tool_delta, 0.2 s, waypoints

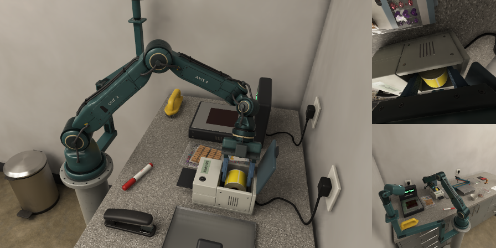R 156 630 603, -13 86 -49, 97 1 -24, 63. Camera 702, 0 58 82, 100 -1 0

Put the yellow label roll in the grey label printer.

R505500509498500500490
